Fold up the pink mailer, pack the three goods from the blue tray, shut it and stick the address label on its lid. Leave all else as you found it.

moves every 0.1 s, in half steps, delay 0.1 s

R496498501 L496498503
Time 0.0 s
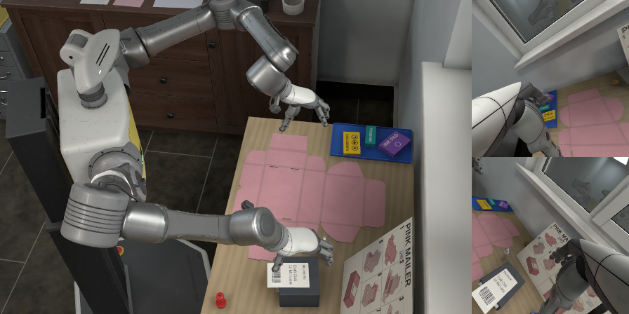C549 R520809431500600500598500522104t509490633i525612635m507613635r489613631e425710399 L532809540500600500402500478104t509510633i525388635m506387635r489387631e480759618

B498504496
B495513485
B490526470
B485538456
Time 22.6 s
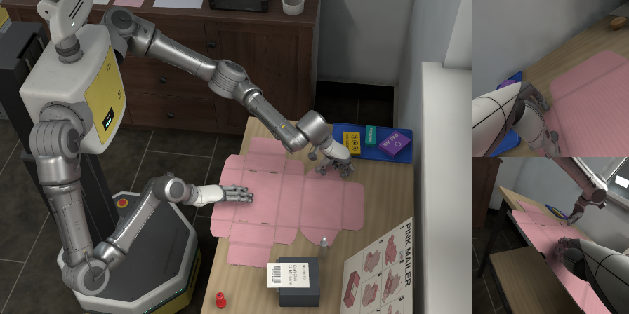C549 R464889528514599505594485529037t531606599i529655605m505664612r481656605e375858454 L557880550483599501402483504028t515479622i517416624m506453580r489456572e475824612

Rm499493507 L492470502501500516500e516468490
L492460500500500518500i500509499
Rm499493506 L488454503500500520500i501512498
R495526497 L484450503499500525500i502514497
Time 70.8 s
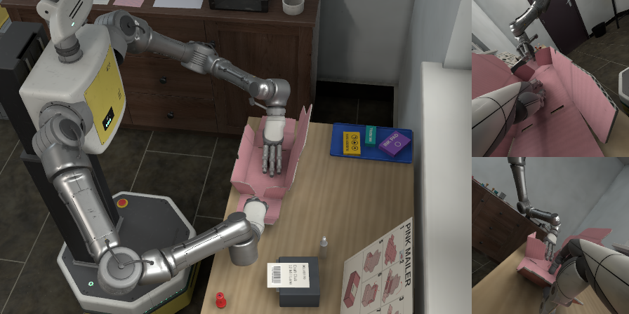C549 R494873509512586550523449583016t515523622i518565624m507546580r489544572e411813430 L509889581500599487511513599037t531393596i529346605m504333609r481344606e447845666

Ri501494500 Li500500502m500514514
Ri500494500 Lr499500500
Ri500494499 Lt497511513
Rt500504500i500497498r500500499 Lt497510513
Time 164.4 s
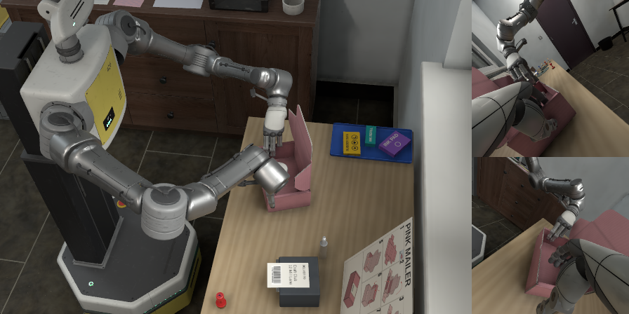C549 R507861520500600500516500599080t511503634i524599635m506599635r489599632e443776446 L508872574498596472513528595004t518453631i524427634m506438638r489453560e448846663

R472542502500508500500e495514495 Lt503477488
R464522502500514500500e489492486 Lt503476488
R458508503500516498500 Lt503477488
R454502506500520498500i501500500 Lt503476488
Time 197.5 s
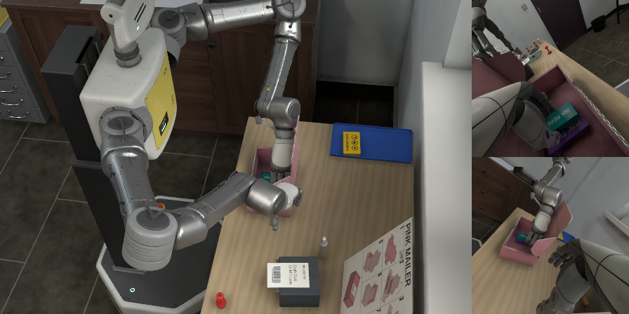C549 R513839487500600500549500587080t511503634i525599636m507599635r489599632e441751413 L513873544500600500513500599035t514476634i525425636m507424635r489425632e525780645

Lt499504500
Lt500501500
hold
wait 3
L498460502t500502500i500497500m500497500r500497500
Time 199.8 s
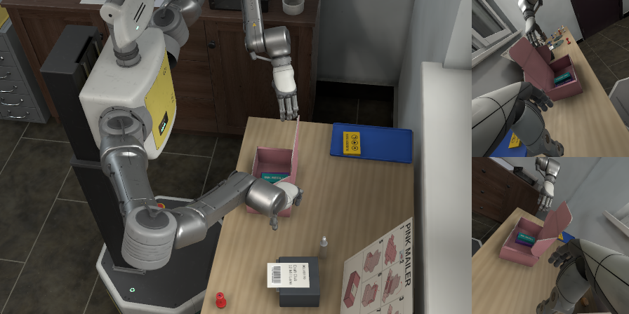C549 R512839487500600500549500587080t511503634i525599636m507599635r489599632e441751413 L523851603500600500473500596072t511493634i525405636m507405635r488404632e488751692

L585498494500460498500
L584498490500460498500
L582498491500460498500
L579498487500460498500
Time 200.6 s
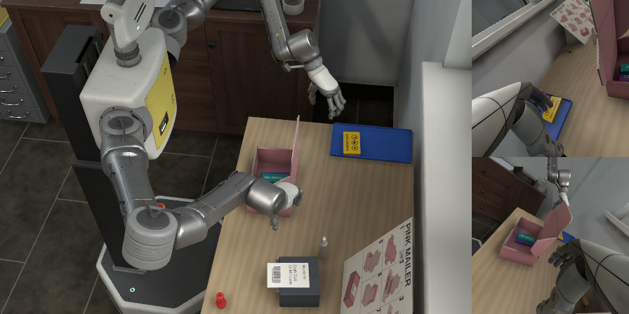C549 R513839487500600500549500587080t511503634i525599636m507599635r489599632e441751413 L556851598499600500426499567072t511493634i525405636m507405635r488404632e500763684

L550496467500460498500
L547496463499460496500
L543498462500460498500
L541502461500460498500
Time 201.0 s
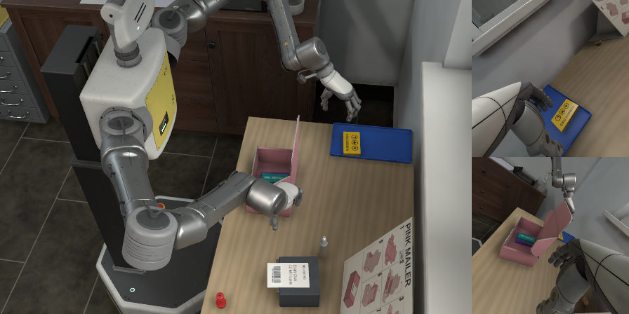C549 R513839487500600500549500587080t511503634i525599636m507599635r489599632e441751413 L567851592499600500410500543072t511493634i525405636m507405635r488404632e508768676

L543506462502462498500
L540522465502464498500
L534540468500468498500e540536438
L520562479500480498500e527544453
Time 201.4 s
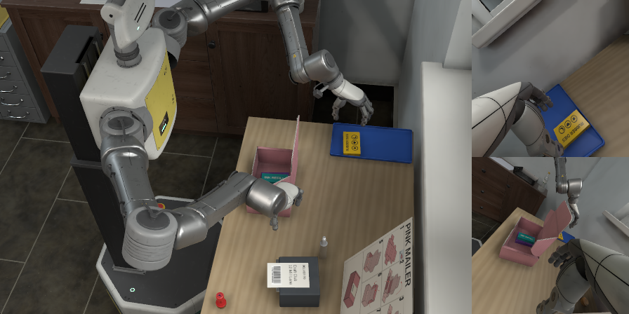C549 R513839487500600500549500587080t511503634i525599636m507599635r489599632e441751413 L576854584500600500401500517072t511493634i525405636m507405635r488404632e517774665

L507570492e516552470
L498550500500498500500e504544489
Le501520496
hold
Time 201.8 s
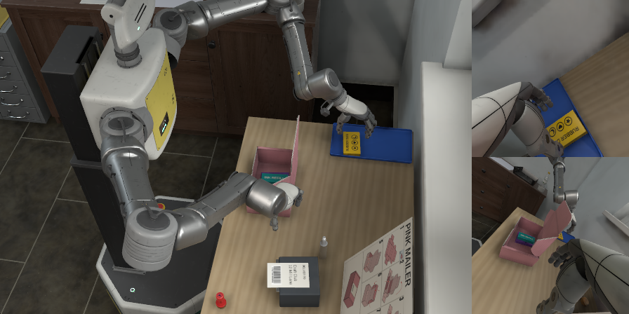C549 R513839487500600500549500587080t511503634i525599636m507599635r489599632e441751413 L578865582499600500401499511072t511493634i525405636m507405635r488404632e518781662

L496500499
hold
hold
hold
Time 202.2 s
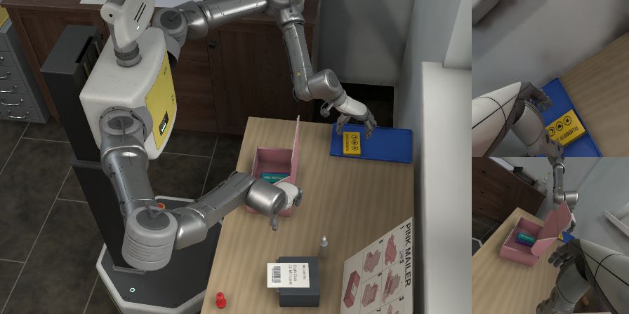C549 R513839487500600500549500587080t511503634i525599636m507599635r489599632e441751413 L578866582500600500401500511072t511493634i525405636m507405635r488404632e518781662

L500498500
hold
hold
hold
L496520501
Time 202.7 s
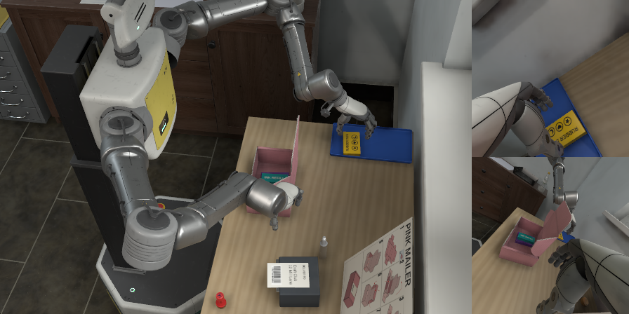C549 R513839487500600500549500587080t511503634i525599636m507599635r489599632e441751413 L578866582500600500401500511072t511493634i525405636m507405635r488404632e518781661

L496542501
L497548503
L498536502
L498532500e502522489
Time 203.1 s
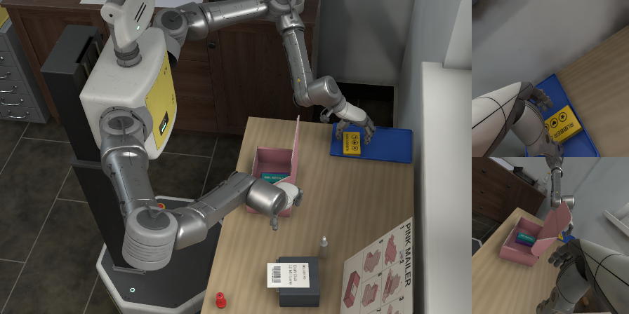C549 R513839487500600500549500587080t511503634i525599636m507599635r489599632e441751413 L578874582499600500401499511072t511493634i525405636m507405635r488404632e518788660

L498528500e504514489
L498516500e502514491
L498506502e501508496
hold
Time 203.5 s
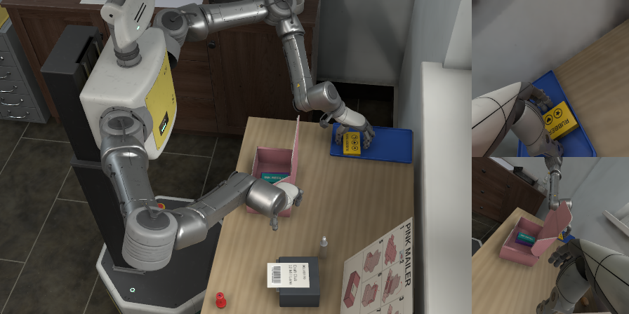C549 R513839487500600500549500587080t511503634i525599636m507599635r489599632e441751413 L578878582500600500401500511072t511493634i525405636m507405635r488404632e519790659

hold
Li500501499m500502500r500501500
Lt500497499i500504499m500505500r500505500
Li500505500
Li500506500m500505500r500505500
Lt501495500i500506500m500505500r500505500
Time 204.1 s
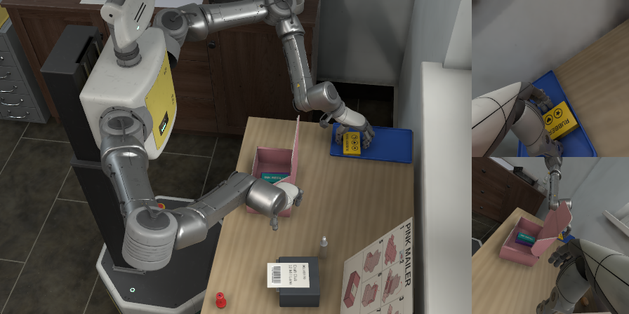C549 R513839487500600500549500587080t511503634i525599636m507599635r489599632e441751413 L578878582500600500401500511065t512491634i525409635m507408635r489408632e518790659

Lt501495500i500505500m500505500r500505500
Lt501495500i500505500m500505500r500505500
Lt501495500i500505500m500505500r500505500
Li500505500m500505500r500505500
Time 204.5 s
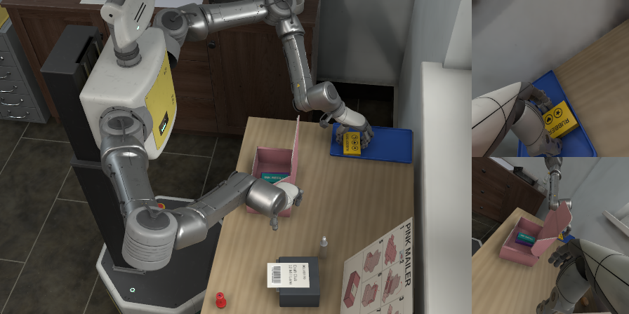C549 R513839487500600500549500587080t511503634i525599636m507599635r489599632e441751413 L578878582500600500401500511056t513486634i525415635m507413635r489414632e518790659

Lt500501500i500499500m500504500r500505500
Li500499500m500504500r500500499
Lt500496500i499501500m499500500r500501500
Lt501489500i499505500m500501500r500502500
Lt501484499i499508500m500502500r500502500
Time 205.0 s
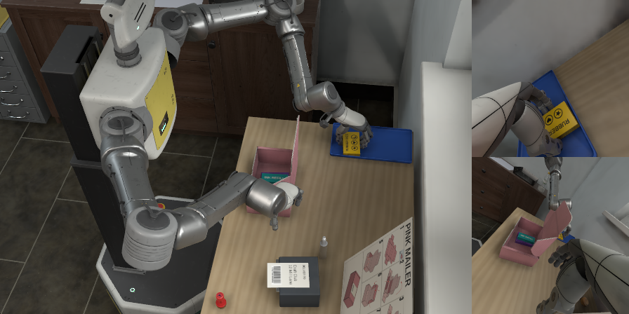C549 R513839487500600500549500587080t511503634i525599636m507599635r489599632e441751413 L578878582500600500401500511054t513487634i525416635m506417635r489417631e518790659

Lt501484498i500508499m500504499r500503499
Lt501485498i500510499m500506499
L498500500t501485498
L498496500t500485498
L498494500t500485498
Lt500485498
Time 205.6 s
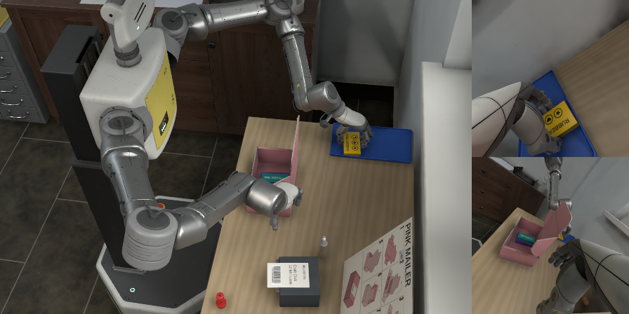C549 R513839487500600500549500587080t511503634i525599636m507599635r489599632e441751413 L578878582500600500401500511051t513484634i525418636m507417635r489417631e518789659

L498494502t500485498
Lt500484498
Lt500484498
L498492500t500484498
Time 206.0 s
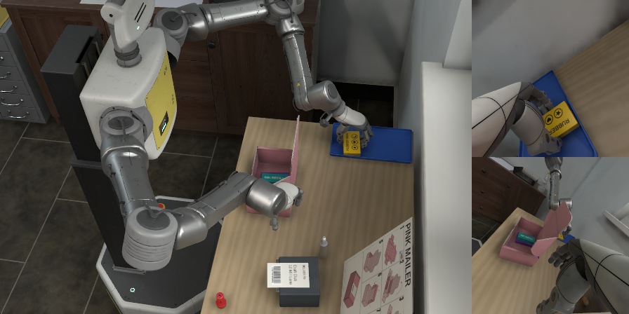C549 R513839487500600500549500587080t511503634i525599636m507599635r489599632e441751413 L578877582500600500401500511051t513485634i525418636m507418635r489417631e518789660

L498462500t500484498
L498428500t500484498
L498406500t500484498e500438510
Re507498503 L494406501500504500500t500484498m500504499e498436511
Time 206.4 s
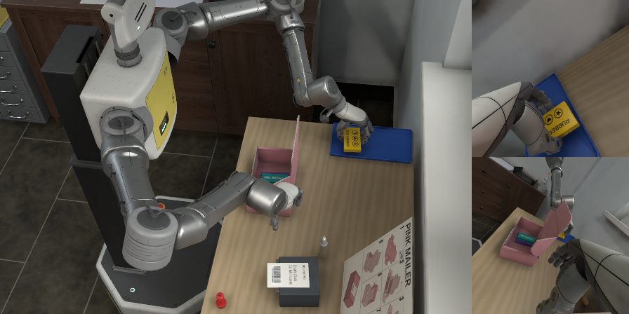C549 R513839487500600500549500587080t511503634i525599636m507599635r489599632e441750413 L578868582500600500401500511051t513485634i525418636m507418635r489417631e518781662

L484416512500512500500t500484498e487440527
L472432522500522500500t500484498e476450540
L464452532500532500500t500484498
L458476535500538500500t500484498
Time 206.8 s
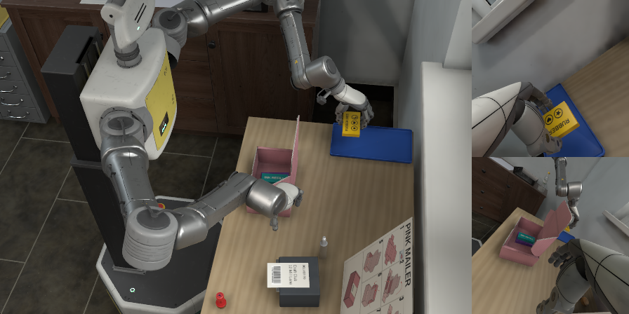C549 R513839487500600500549500587080t511503634i525599636m507599635r489599632e441750413 L574852585501600500402501522051t513485634i525418636m507417635r489417631e513770670

L457496538500538502500t500484498r500502500
L457502538500538500500t500484498
L456504536500538500500t500484498
L454504534500538500500t499484498
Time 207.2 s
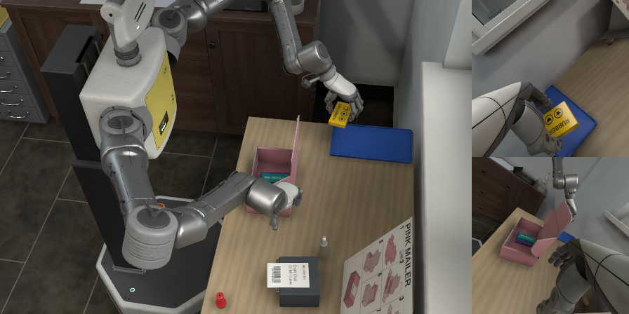C549 R513839487500600500549500587080t511503634i525599636m507599635r489599632e442750413 L566851593501600500412501547051t513485634i525418636m507417635r489417631e505767680

L452502533500538502500t499484498
L447502530500538502500t499484498
L440502527500538502500t499484498e470470523
L433502520500538502500t499484498e472468520
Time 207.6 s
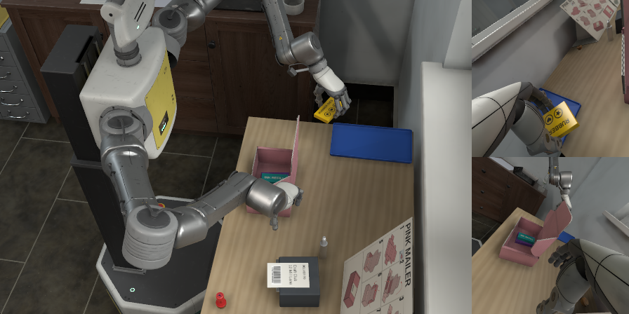C549 R513839487500600500549500587080t511503634i525599636m507599635r489599632e442750413 L555851599501600500428500570051t513485634i525418636m507417635r489417631e497762687

L426500516500538502500t499484498e473468516
L419500511500538500500t499484498e474470514
L414500510500538500500t499484498e476470511
L414500508500538502500t499484498
